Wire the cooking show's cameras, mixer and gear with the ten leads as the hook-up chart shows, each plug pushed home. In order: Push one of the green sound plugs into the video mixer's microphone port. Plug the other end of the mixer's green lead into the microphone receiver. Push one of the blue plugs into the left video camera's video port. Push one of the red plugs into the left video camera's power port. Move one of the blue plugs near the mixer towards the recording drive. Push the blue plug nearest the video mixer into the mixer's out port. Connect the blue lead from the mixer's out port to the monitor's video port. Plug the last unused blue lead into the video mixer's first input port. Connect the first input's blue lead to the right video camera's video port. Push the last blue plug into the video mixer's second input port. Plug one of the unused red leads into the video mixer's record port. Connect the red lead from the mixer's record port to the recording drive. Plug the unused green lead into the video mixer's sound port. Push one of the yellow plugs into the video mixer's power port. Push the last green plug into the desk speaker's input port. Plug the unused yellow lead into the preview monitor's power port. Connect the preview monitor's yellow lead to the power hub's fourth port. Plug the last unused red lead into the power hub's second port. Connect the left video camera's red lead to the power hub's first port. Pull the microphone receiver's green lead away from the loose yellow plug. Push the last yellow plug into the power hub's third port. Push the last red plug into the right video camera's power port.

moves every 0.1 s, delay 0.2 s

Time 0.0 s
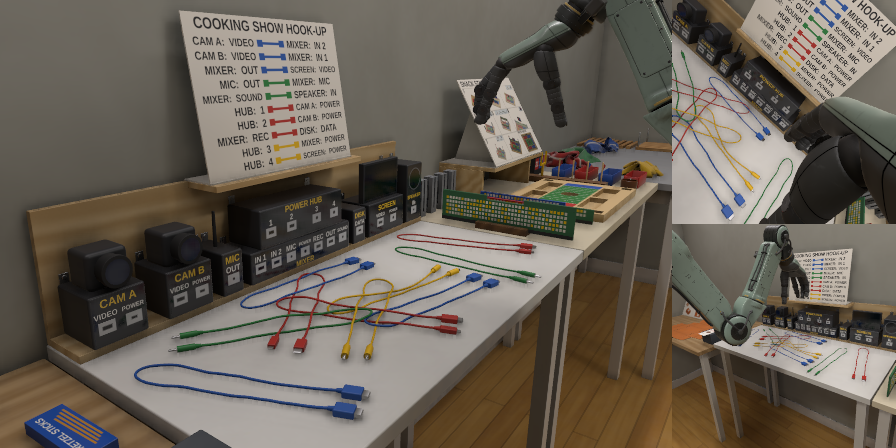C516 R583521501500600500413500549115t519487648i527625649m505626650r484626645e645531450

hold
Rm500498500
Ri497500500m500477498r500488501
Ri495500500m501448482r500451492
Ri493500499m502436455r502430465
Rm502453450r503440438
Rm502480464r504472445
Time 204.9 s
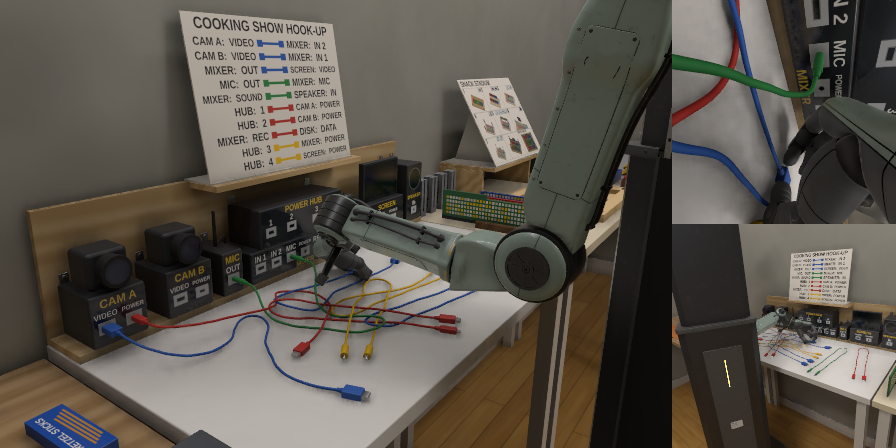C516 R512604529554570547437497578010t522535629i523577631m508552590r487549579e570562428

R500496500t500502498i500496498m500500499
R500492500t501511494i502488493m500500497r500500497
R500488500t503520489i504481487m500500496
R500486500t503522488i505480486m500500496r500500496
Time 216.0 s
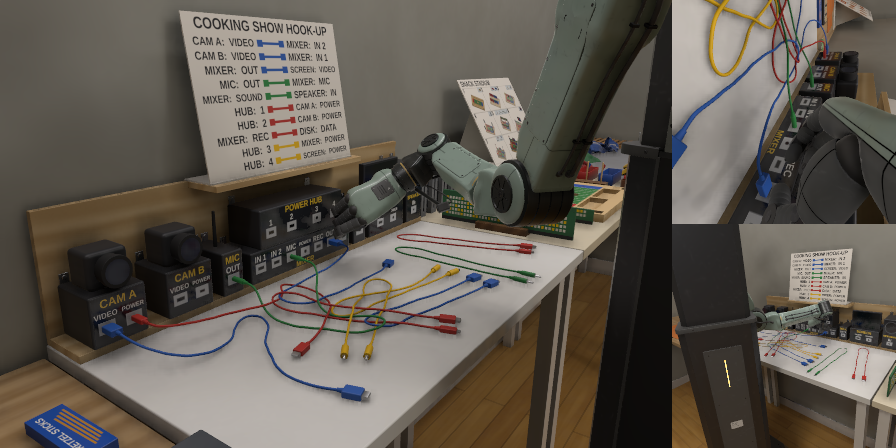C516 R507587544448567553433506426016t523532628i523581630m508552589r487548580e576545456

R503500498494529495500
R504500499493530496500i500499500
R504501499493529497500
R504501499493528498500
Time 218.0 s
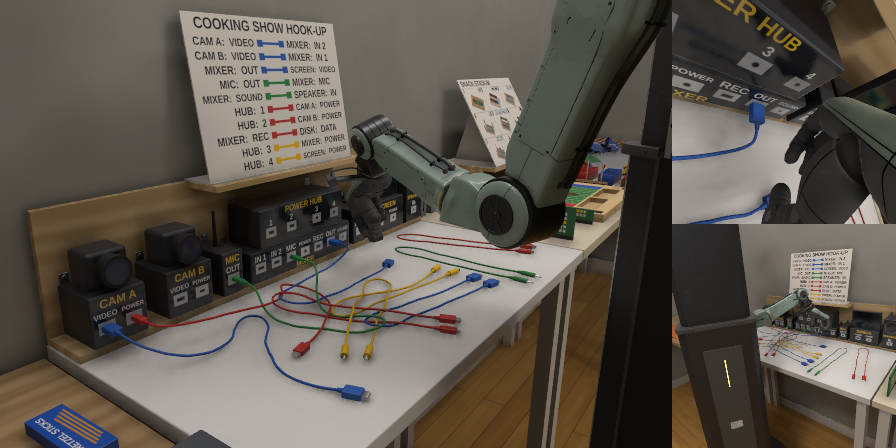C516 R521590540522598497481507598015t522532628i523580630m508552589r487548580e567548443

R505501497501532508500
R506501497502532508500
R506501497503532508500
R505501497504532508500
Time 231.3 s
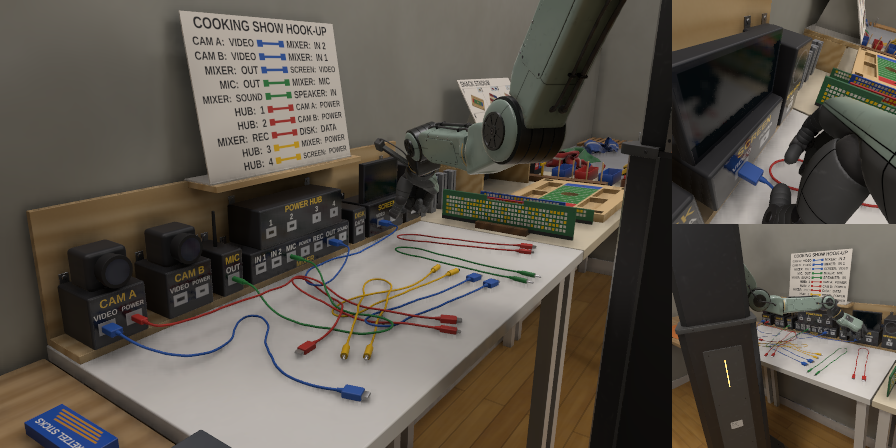C516 R541588583466592520551500586015t522532628i523580630m508552589r487548580e572521462

hold
hold
hold
R503495493500504500500
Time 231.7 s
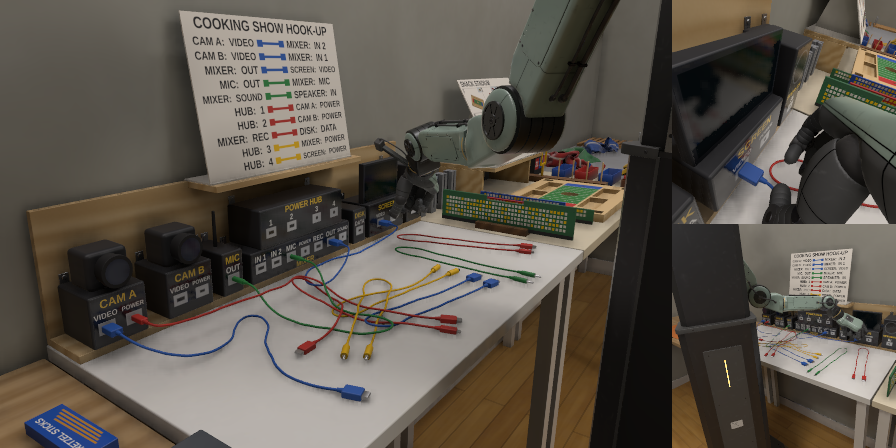C516 R541588583466592520551500586015t522532628i523580630m508552589r487548580e572518463

R506491485500510501500
R510487474499517501500
R515483465499523500500
R518483459499527500500
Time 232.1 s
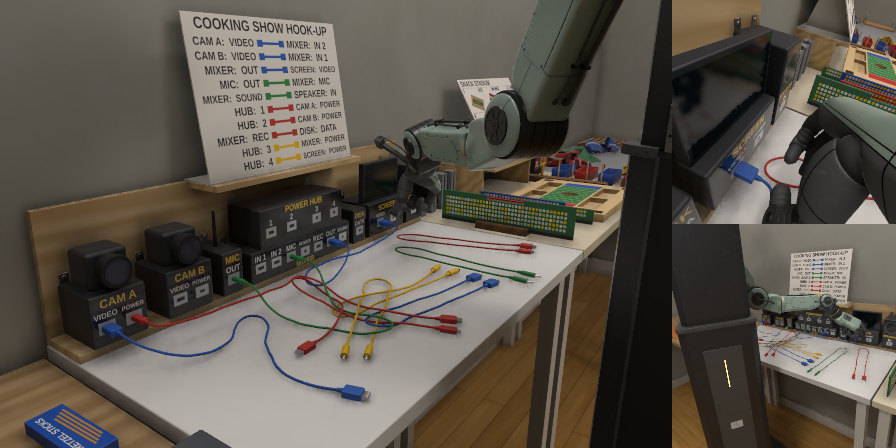C516 R542586580467592522557501582015t522532628i523580630m508552589r487548580e572521459

R520485456498530501500
R520491454498531501500
R520497454498531501500
R520499454498532501500
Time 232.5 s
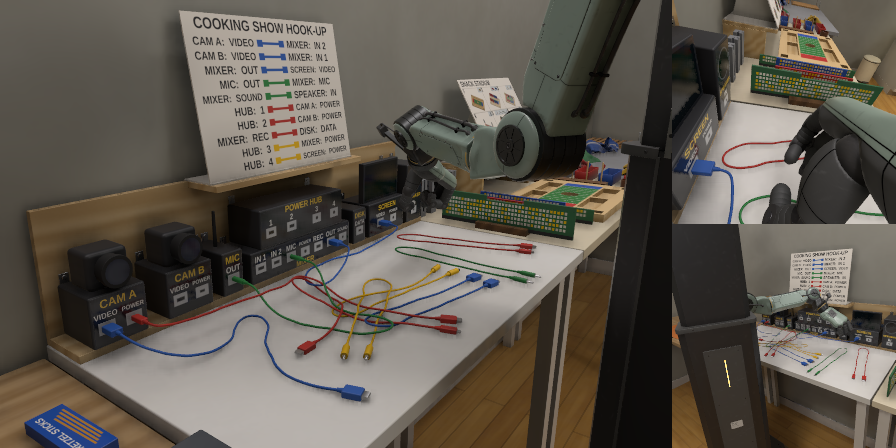C516 R550578563476592533585503553015t522532628i523580630m508552589r487548580e573526445

R520500453498533501500
R521501453499532501500
R520504454499531501500
R519510456498531501500
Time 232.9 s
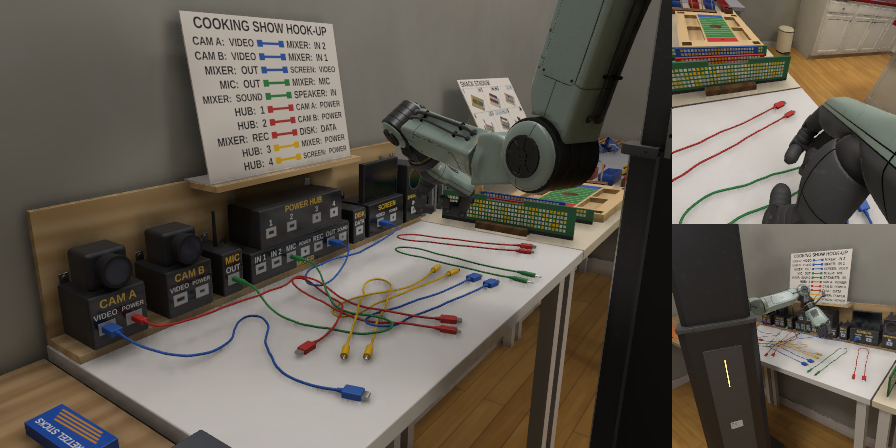C516 R560577542492592539600506507015t522532628i523580630m508552589r487548580e574528438

R519518458498530501500
R518525461499528501500
R516530464499525501500
R513531470499521501500
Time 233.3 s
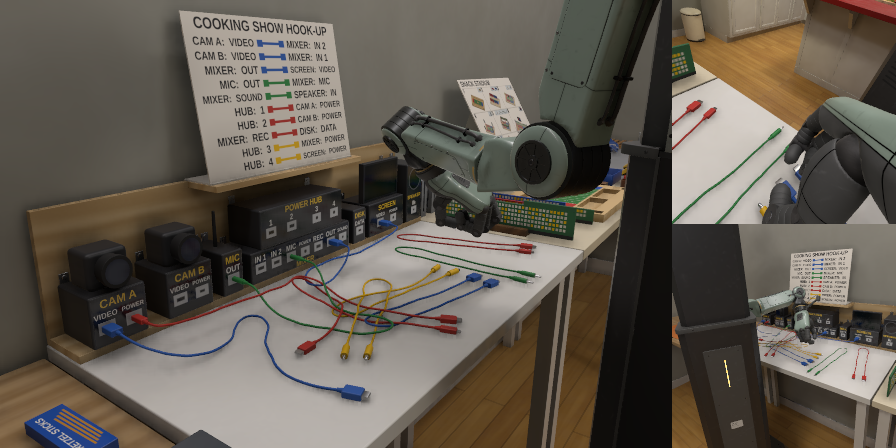C516 R569582522508592539592508462015t522532628i523580630m508552589r487548580e576529433

R510528478499516500500
R506522487499509500500
R503514495
R501506499499501501500
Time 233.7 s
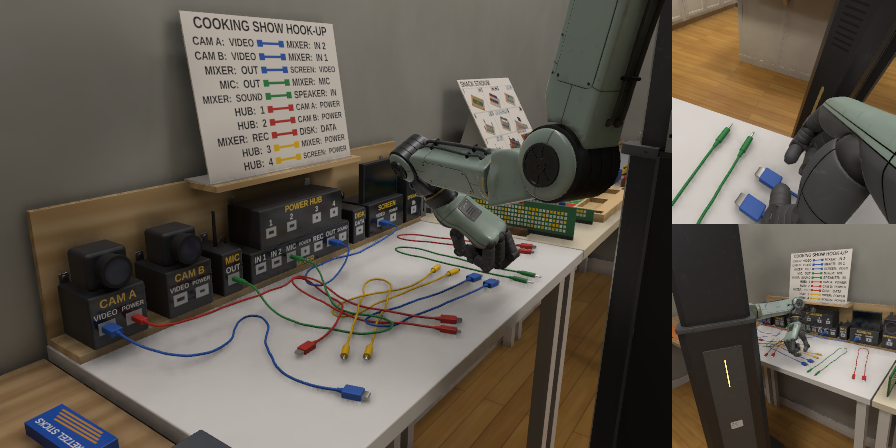C516 R575595509520592535575509434015t522532628i523580630m508552589r487548580e578529431

hold
R500500500
hold
hold
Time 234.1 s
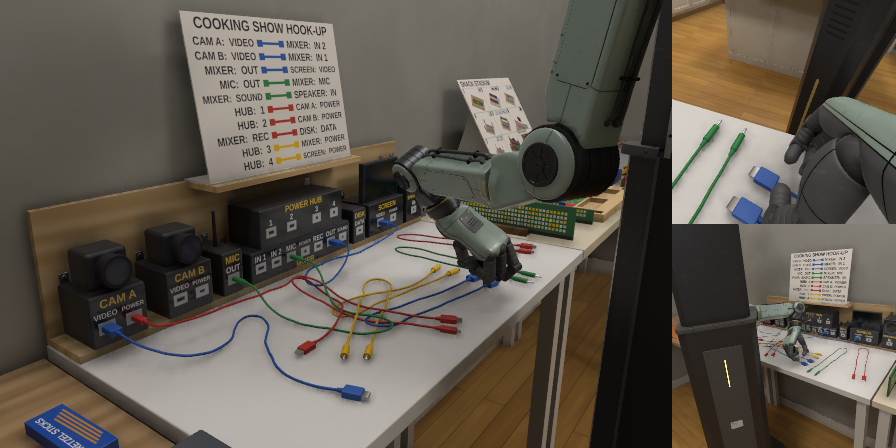C516 R576599508520592533573509432015t522532628i523580630m508552589r487548580e578529431

R500504501
R501509503
R502512504
R502513503
R501511502
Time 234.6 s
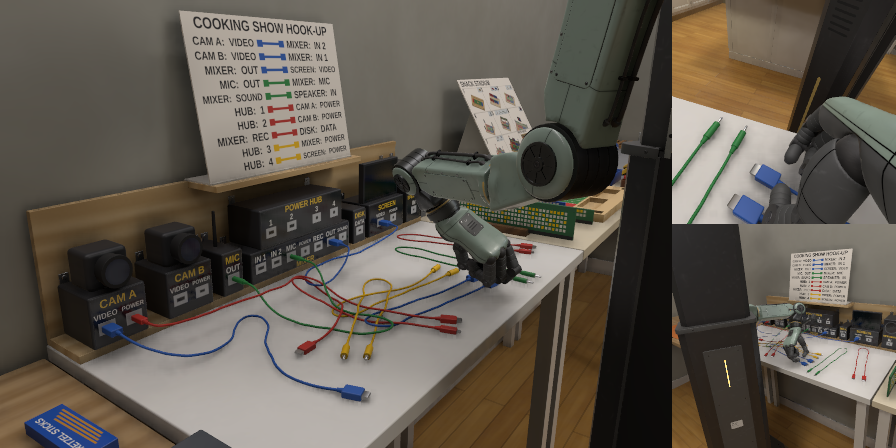C516 R576601508520592533573509432015t522532628i523580630m508552589r487548580e577529432

R500506501
R500502500
hold
Rt500501500
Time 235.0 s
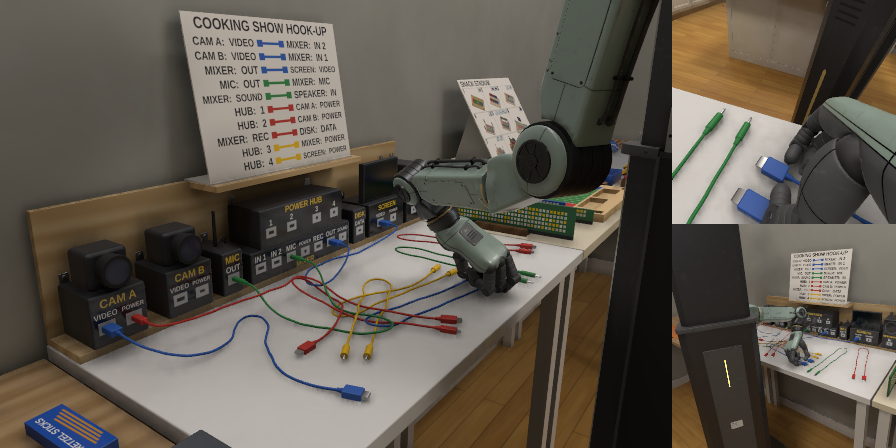C516 R577605509520592533573509432015t522532628i523580630m508552589r487548580e576529434

hold
Ri500499500
Rt500504500i500495500
Rt500505500
Ri500495500
Ri500495500
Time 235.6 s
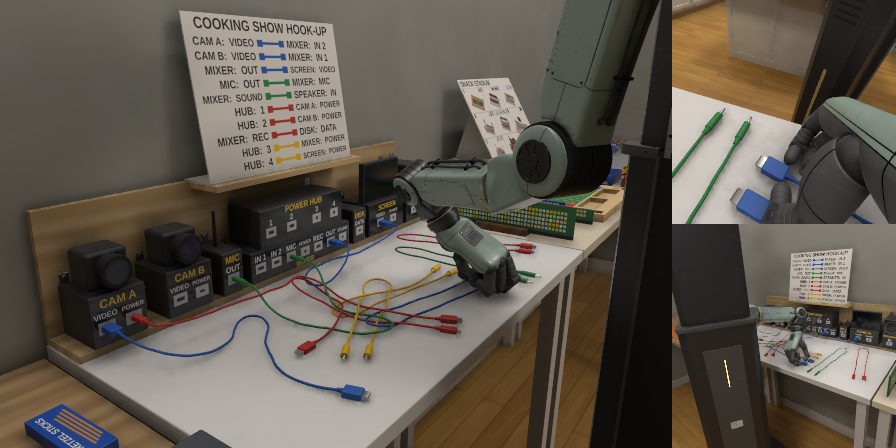C516 R577605509520592533573509432011t522535628i523577630m508552589r487548580e576529434

Ri501495500
Rt501500499i501497498
Rt501510495i502489494m500500497r500500497
Rt502519490i503483489m500500496r500500496
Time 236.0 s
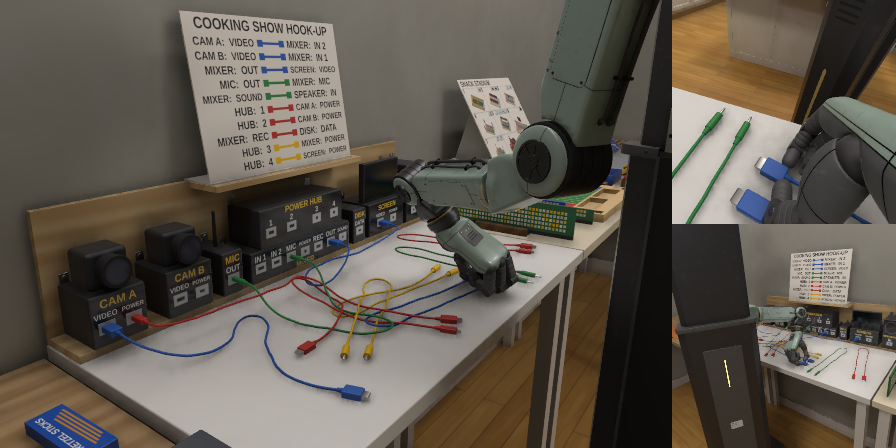C516 R577605509520592533573509432006t522537629i524573631m508552589r487548580e576529434

Rt503522489i504480488
Rt503523489i505478487m500500496r500500496
R500498500m500500496
R500496500m500500496r500500497
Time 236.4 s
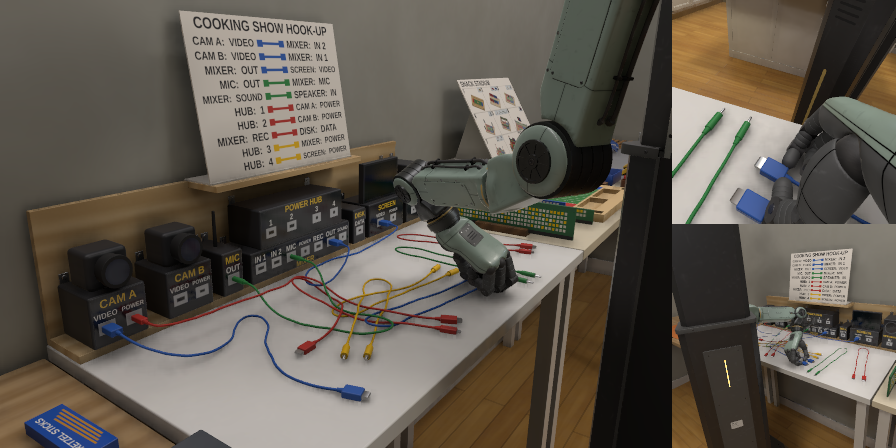C516 R577605509520592533573509432005t523538627i524572630m508552585r487548576e576529434

R500491499m500500496r500501497
R500487500
R500488500i505477485m500500496r500501497
R500491500499501500500
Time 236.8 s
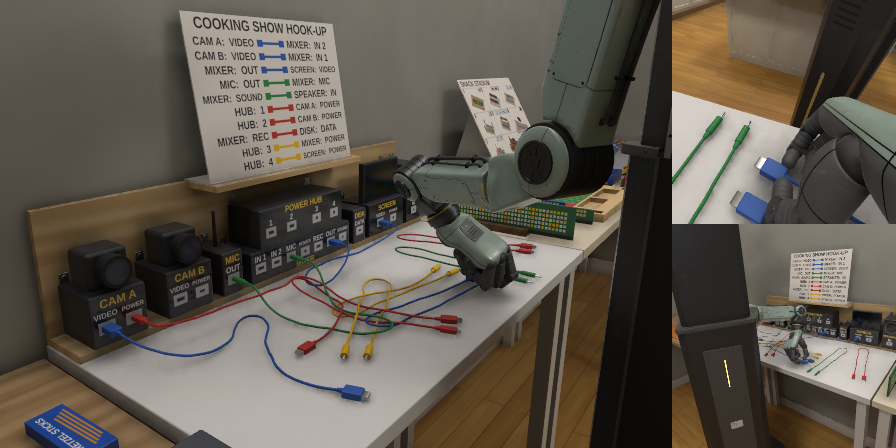C516 R577602509520592533573509432004t523539628i524572631m508552580r487549572e577529434

R500495500m500501498r500501497
R500498500500500500500
hold
Rm500501499r499501499
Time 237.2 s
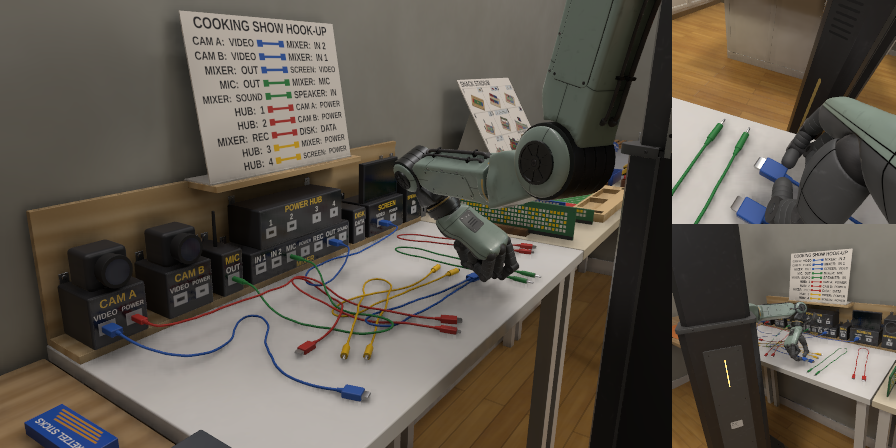C516 R576599509520592533572509431005t523539628i524572631m508553577r487550569e577529433

hold
R500497501500498500500
R498493503500495500500
R494491505500489500500
R491491508500483500500
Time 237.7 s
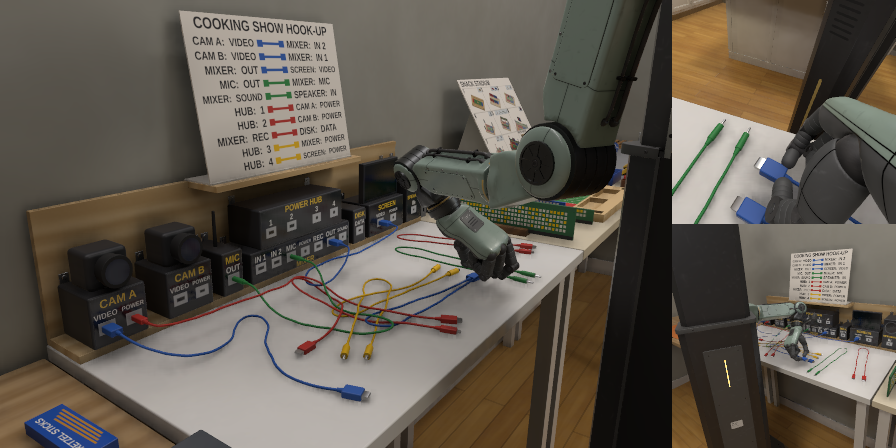C516 R576599509519592533573509433005t523539628i524572631m508554576r486551567e577529433

R488492510500478500500
R487494511500474500500
R486495511501473500500
R485496511501473500500
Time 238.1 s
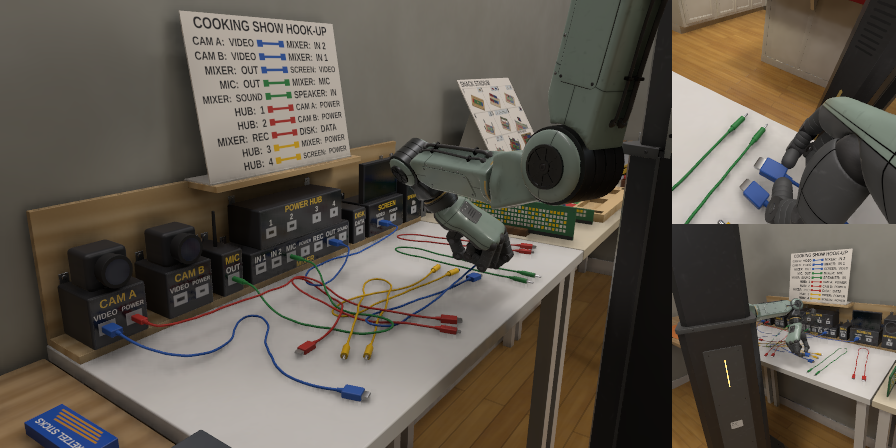C516 R572595513511593536588509452005t523539628i524572631m508554576r486551567e578530429

R484496508501473500500
R483495505501473500500
R482495503501473501500
R481495502501473501500
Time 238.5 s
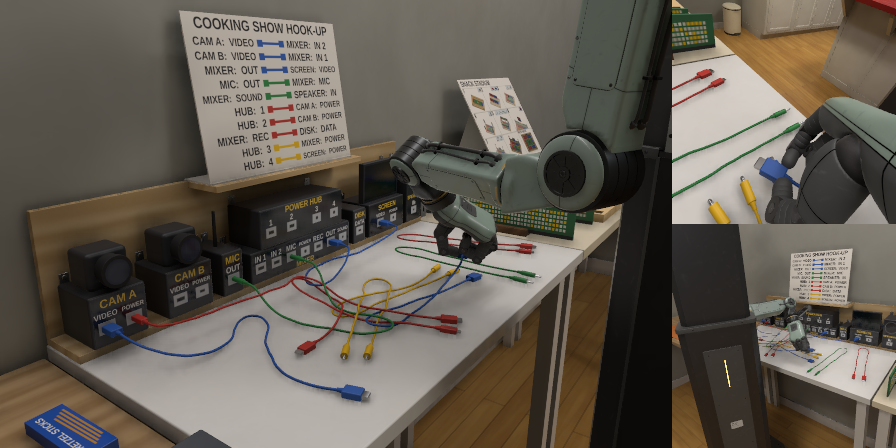C516 R565593518495593537599508492005t523539628i524572631m508554576r486551567e582531422

R479493500501474500500
R475490498500477500500
R469486494500482501500
R462482490501486501500
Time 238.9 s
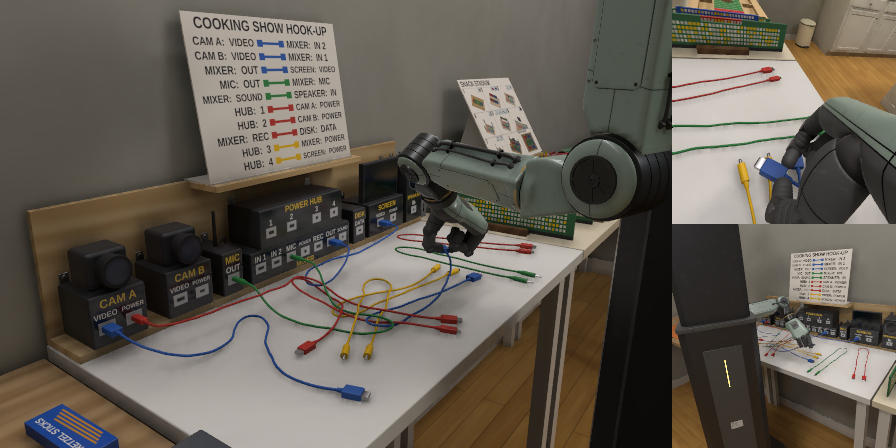C516 R556590518481593533594508533005t523539628i524572631m508554576r486551567e587531414

R458482487501488500500
R455484486501489501500
R453490485500489501500
R452496484500489501500
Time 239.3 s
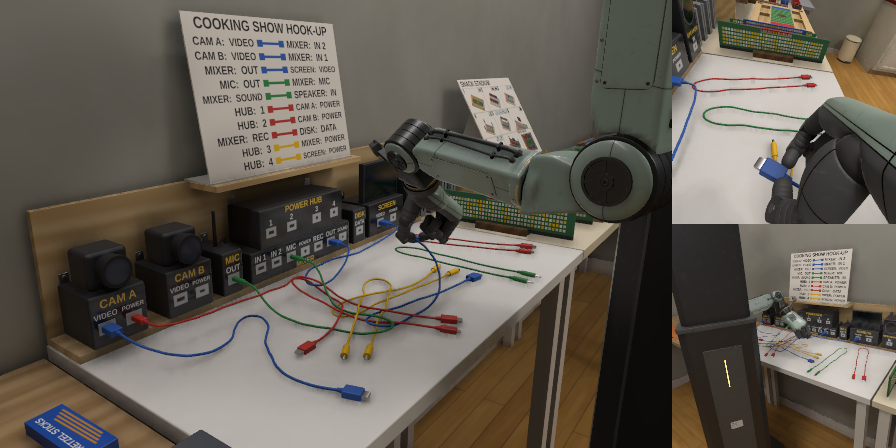C516 R539583514474592528584507554005t523539628i524572631m508554576r486551567e588531414

R451499485500489501500
R451500485500489501500
R451502485500489501500
R453506485500489501500
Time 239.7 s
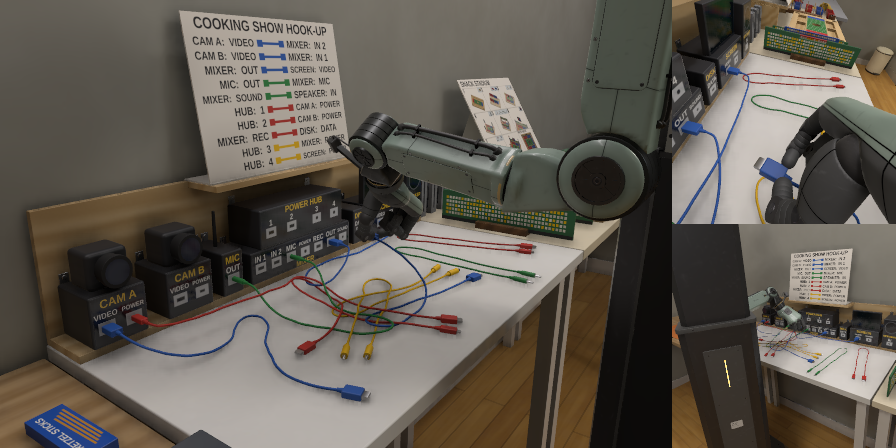C516 R518580507469592524573507568005t523539628i524572631m508554576r486551567e584531418

R458511487500490501500
R462517488500492501500
R465521489500492501500
R467522491500493501500
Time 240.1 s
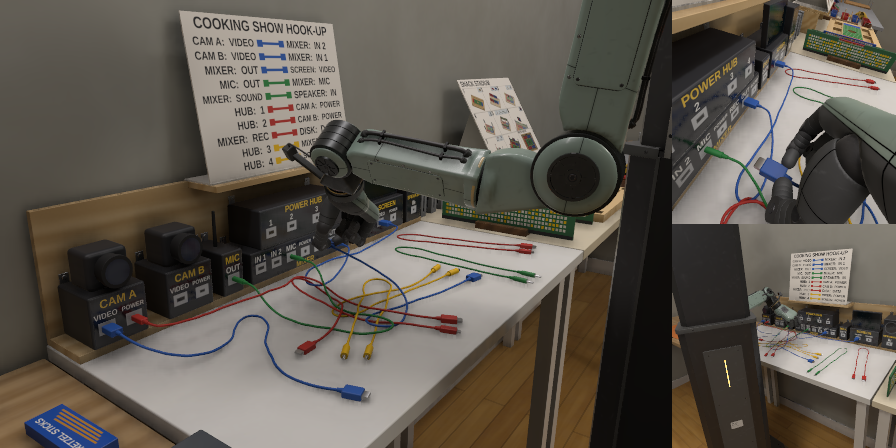C516 R497583501466592520561506579005t523539628i524572631m508554576r486551567e576530421

R470520496500494501500
R474517502500496501500
R479511507
R485505509
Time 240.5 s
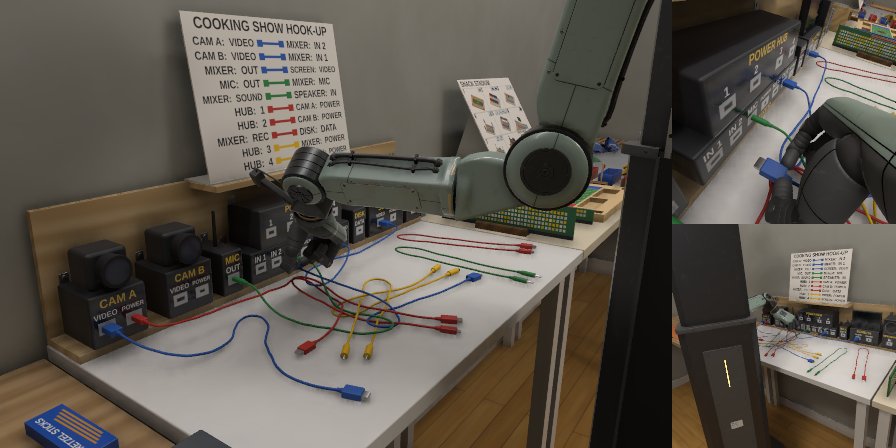C516 R482592497463592517553506585005t523539628i524572631m508554576r486551567e568529424

R491501507
R495500504
hold
R500500500500499500500
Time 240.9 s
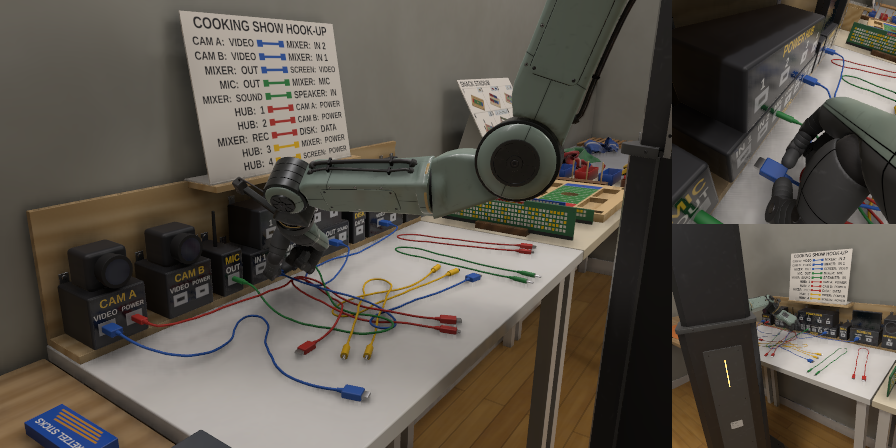C516 R474595500463591516552506586005t523539628i524572631m508554576r486551567e560527427

hold
hold
R498501502502501499500
R495501504503501498500
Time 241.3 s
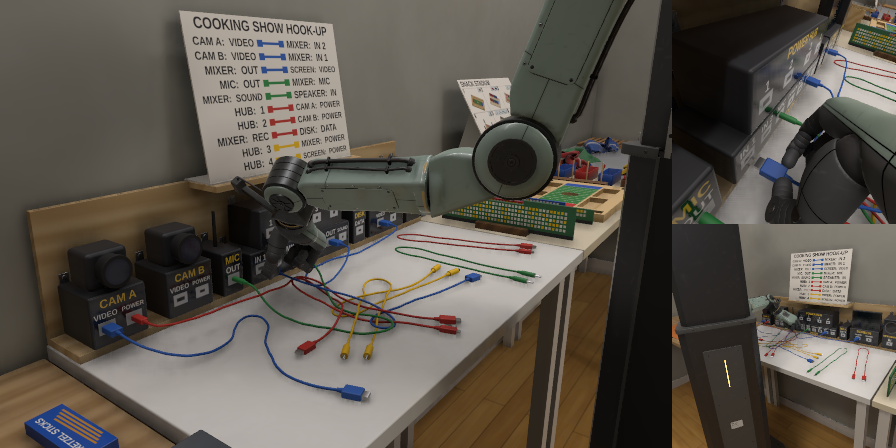C516 R474595501462591516551506586005t523539628i524572631m508554576r486551567e560527428

R494500505502501498500
R494500505
R495500504
R497500502501500500500
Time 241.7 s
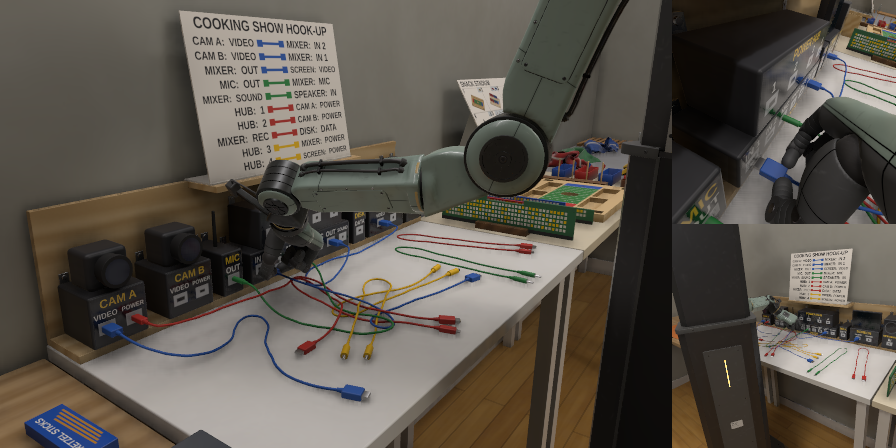C516 R472595502465592519552503585005t523539628i524572631m508554576r486551567e557526429

R498499502
Rt503522489i505477484
hold
hold
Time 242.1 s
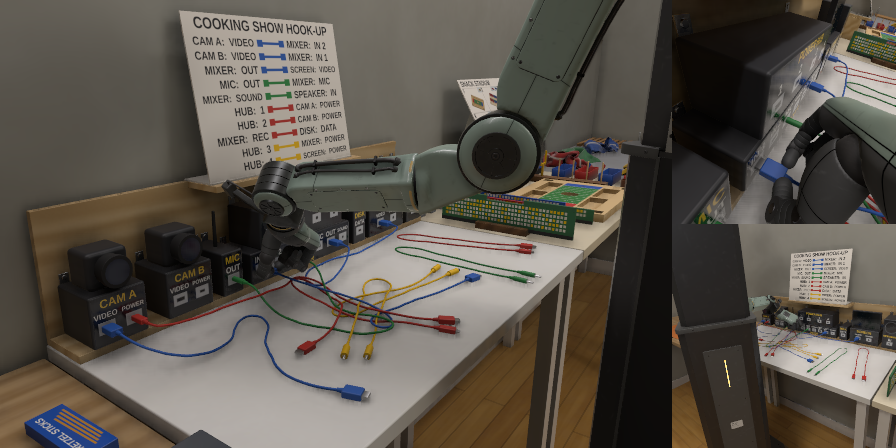C516 R471596503465592520552502585005t522539628i524572631m508554576r486551567e555525430

R497499502
R495499503
R493499504
R492498505
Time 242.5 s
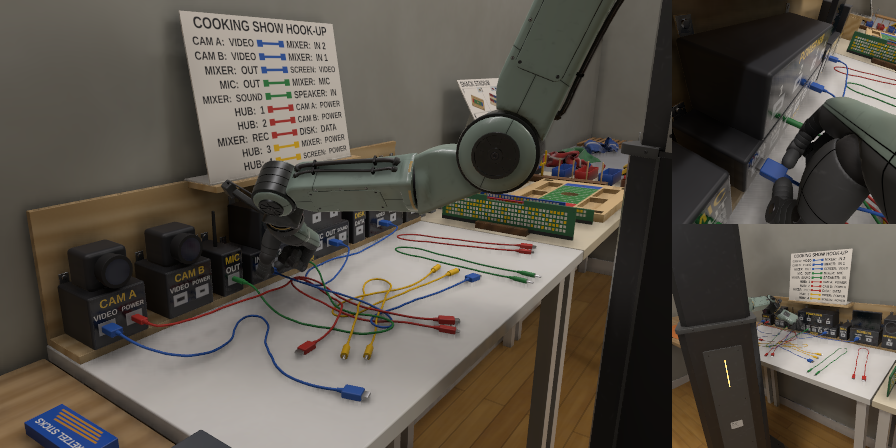C516 R471596503465592520552501585005t522539628i524572631m508554576r486551567e555525430

R491498505
R491498505
hold
R494499503
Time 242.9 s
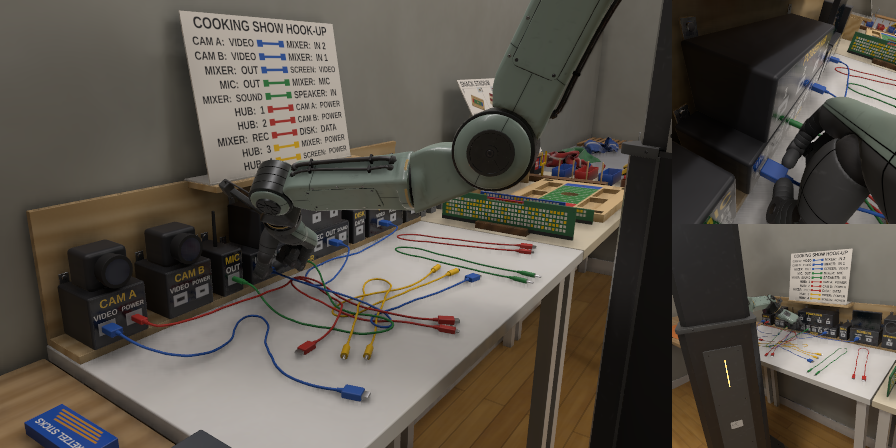C516 R470595504465592520552501585005t522539628i524572631m508554576r486551567e553524430

hold
hold
R495499503t502512495i503487493
Rt500501500i500499500
R497500502t500499500i500501500
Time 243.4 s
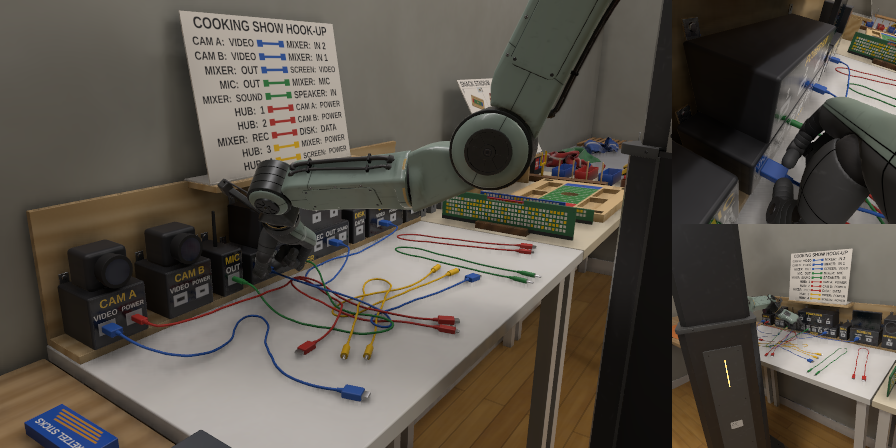C516 R470595504465592520552501585005t522539628i524572631m508554576r486551567e553524431

R499500501
Rt501499500i500501500
R501499500t501498500i500501500
R502496499t501494502i499505500m500500501r500500501
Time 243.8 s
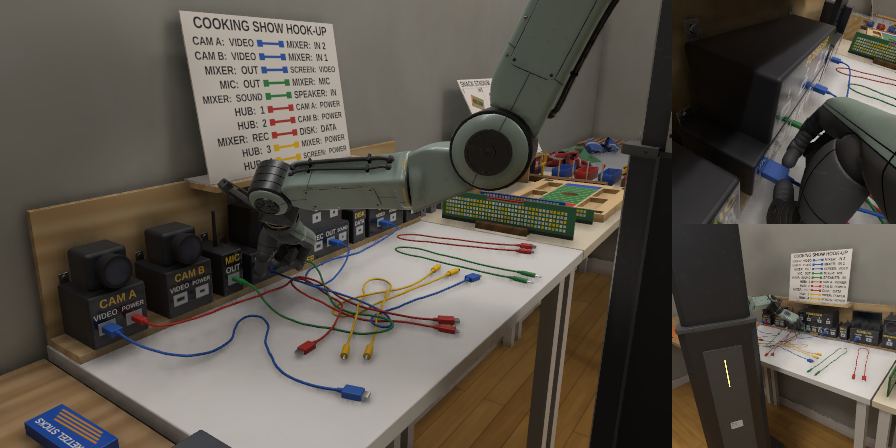C516 R469595505465591520552502585007t521538628i524573631m508554576r486551567e553524431

R505492497t501493501i499507499m500499506r500498506
R510488493t500496500m500498509r501497508
R517485490499502500500t501500499i500502499m500498509r501497508
R526483489499506500500m500500507r501499506
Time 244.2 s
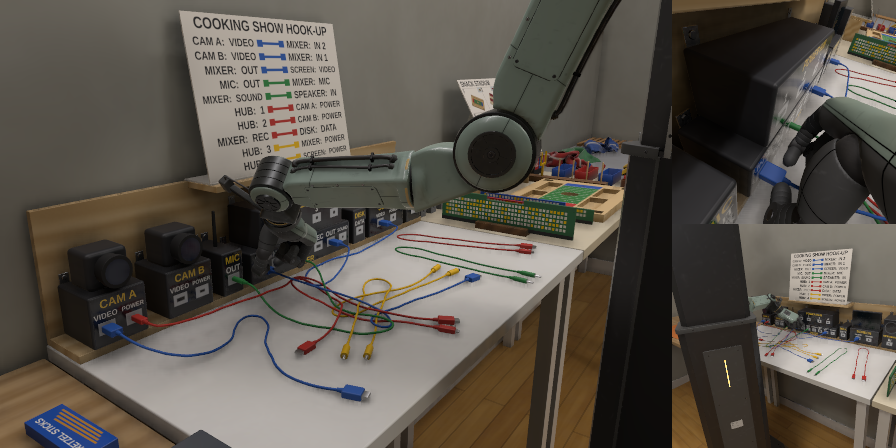C516 R470593504465592520552502585014t522532629i523578631m508553577r486551569e555525430

R535483490500510500500m500501505r500500504
R543485491500514500500t500501500
R547486493499518500500r500500502
R548486495499520500500
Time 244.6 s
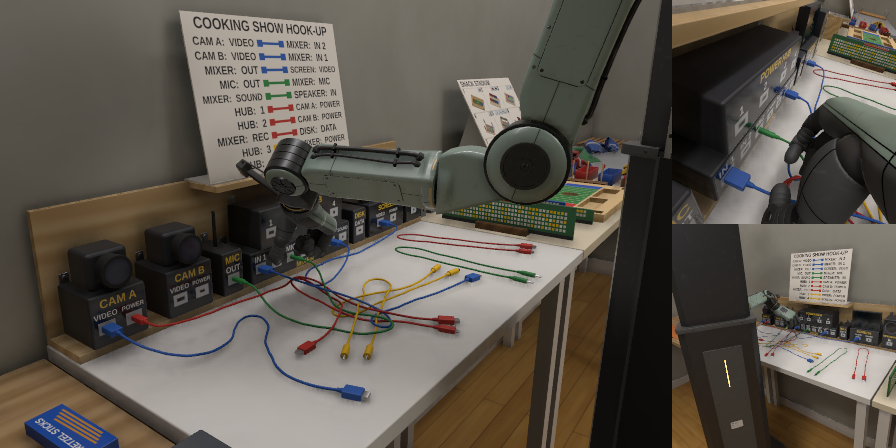C516 R482586499466592522559502581015t523532628i523580630m508552588r487548578e565528425

R546487498499521500500
R542491507499523500500
R537494516499527499500
R531497526499530499500
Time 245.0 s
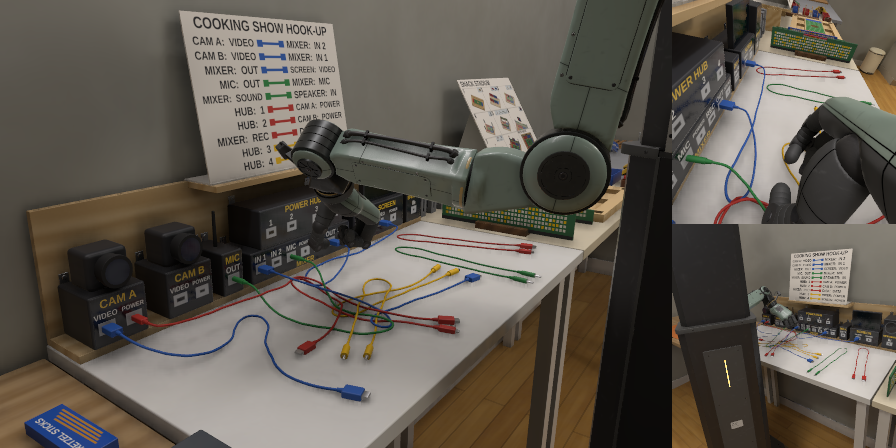C516 R503580497473591530580504560015t523533628i523580630m508553589r487548580e574530421

R527499533499532500500
R526500536499534500500
R527500535499534500500
R529502530500531501500
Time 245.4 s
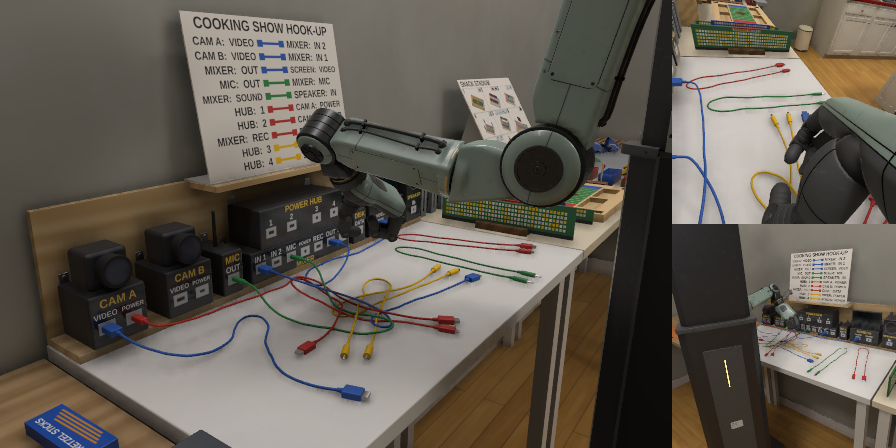C516 R518578508486592537598506521015t522533628i523580630m508553589r487548580e568528428

R533505522500528501500
R538509510500523500500
R543513500500519500500
R546515493500517500500
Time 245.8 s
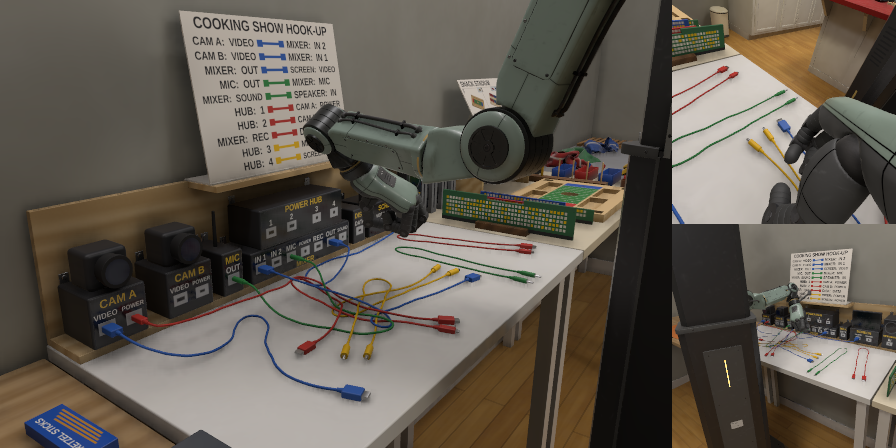C516 R532579521503592539596508473015t522533628i523580630m508553589r487548580e560524442

R547516491500516500500
R546518491500516500500
R542519491500515501500
R532521493500511500500
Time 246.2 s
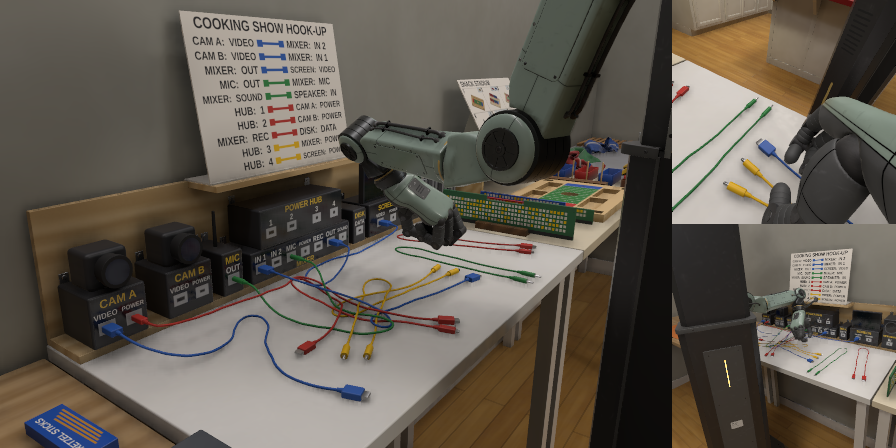C516 R553586519513592536585508448015t522533628i523580630m508553589r487548580e567526441

R522522496500507500500
R511518498
R503512499500501499500
R500506500
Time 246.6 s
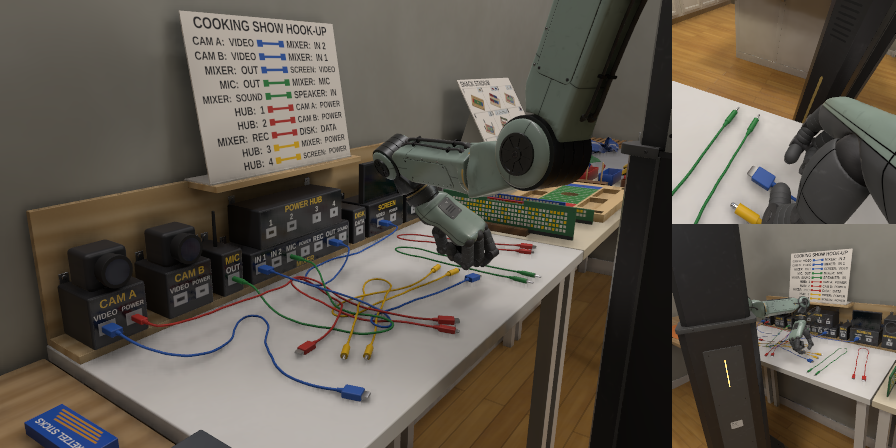C516 R568595515518592534574509434015t522533628i523580630m508553589r487548580e572527440

R499501500500500500500
hold
R500500499
R501501500
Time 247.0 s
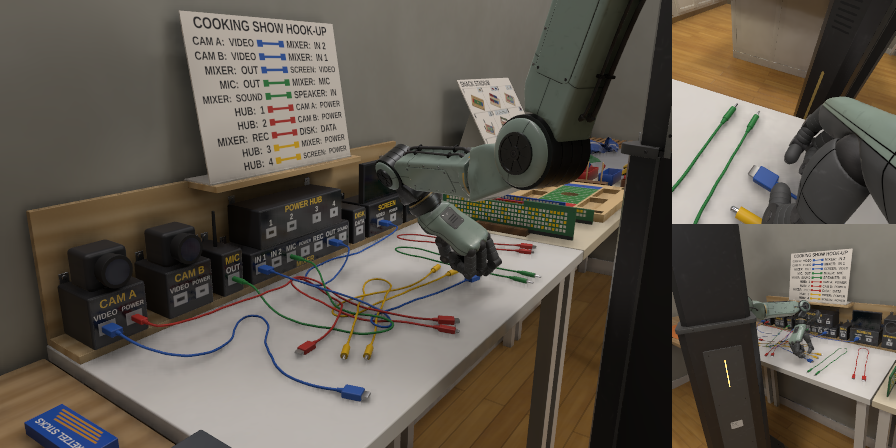C516 R568599515519592533574509433015t522533628i523580630m508553589r487548580e572527440

R502504501500501500500
R502508502500502500500
R502512503
R503513503500502500500
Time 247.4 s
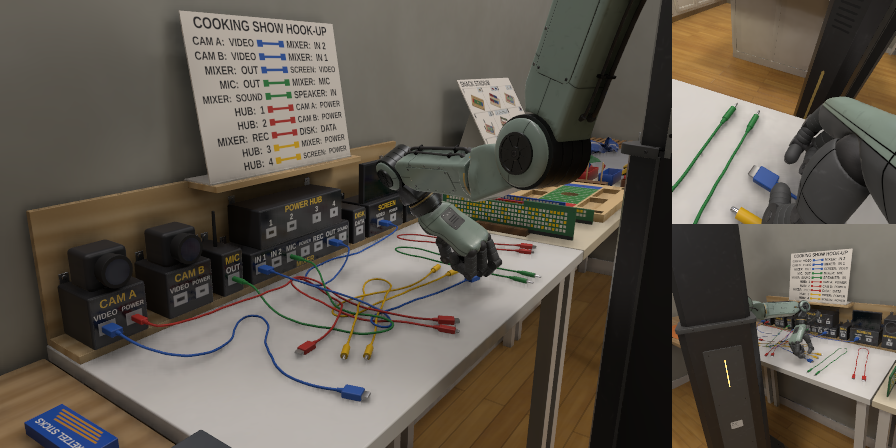C516 R569600515519592533573509433015t522533628i523580630m508553589r487548580e572527441

R502510502
R500506501
R500503499
hold
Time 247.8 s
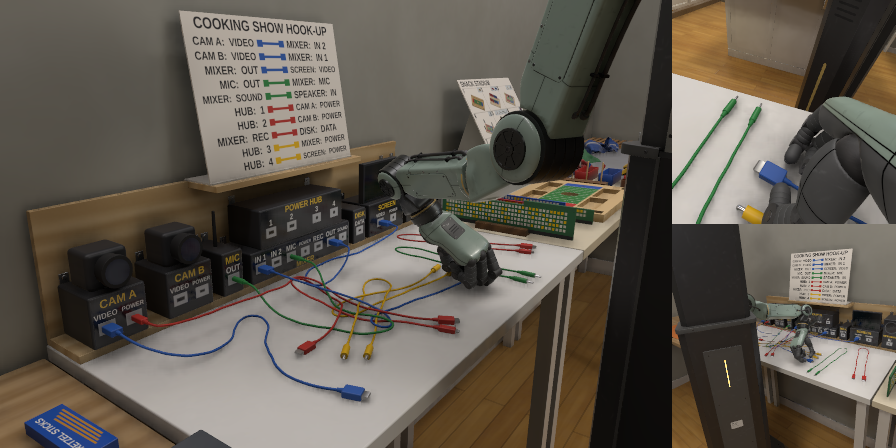C516 R570605517520592533572509431015t522533628i523580630m508553589r487548580e571526444

hold
hold
R499500501t500503500i500497500
R499500502t500505500i501496500
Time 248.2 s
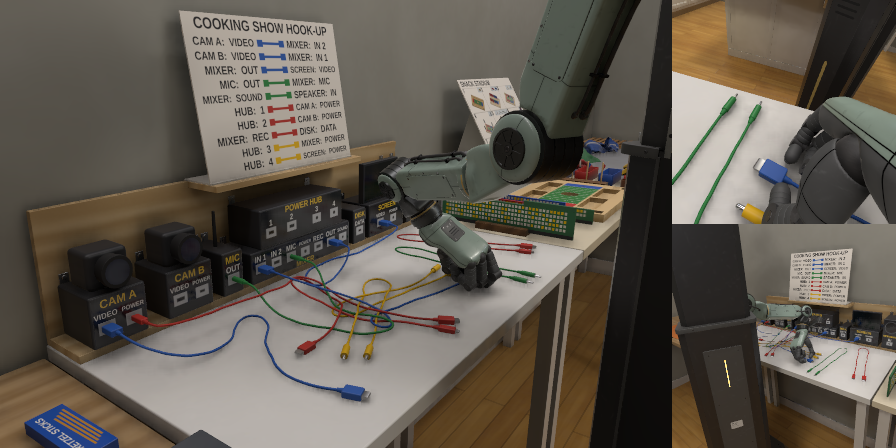C516 R570606516520592533572509431015t523533628i523580630m508553589r487548580e571526444

Ri501496500
R500500500i501495500
R500498500i500496500
R500496500t500502500i500496500
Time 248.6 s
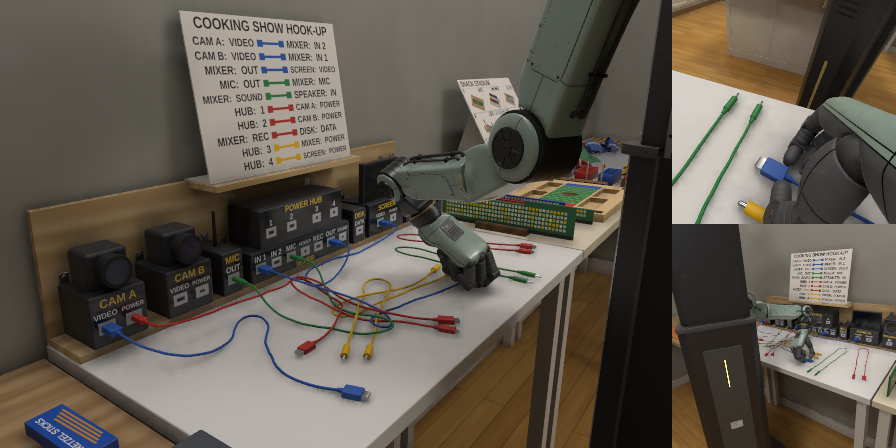C516 R569605517520592533572509431009t522536629i524576630m508553589r487548580e571526444

R500491500t500501499i500497499
R500487500t501511494i502488494m500500497r500501497
R500488500t502520490i504481489m500500496r500500496
R500491500t503523488i505478487
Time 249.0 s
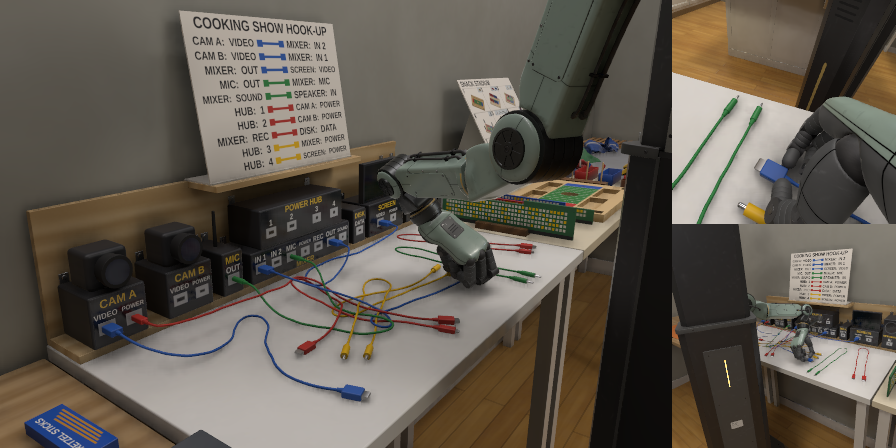C516 R569603517520592533572509431006t522538629i524572630m508553589r487548580e571526444

R500495500t503524487m500500496r500500497
Rt503525486i505478487m500500496r500500497
Rt502526485m500500496r500500497
Rm500500496r500500497
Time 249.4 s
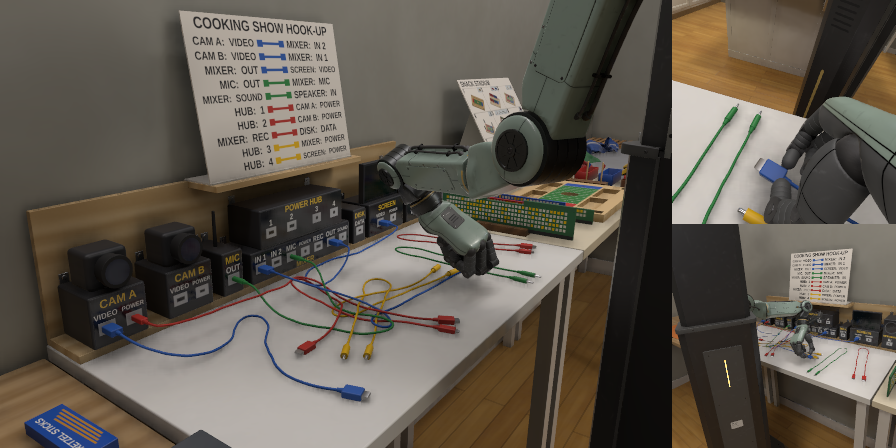C516 R569599517520592533572509431005t523538630i524571630m508553585r487548576e572526443

Rm500500496r500501497
R501503500499500499500
R501507499498500498500t502526484m500501497r500501497
R501511499498500498500
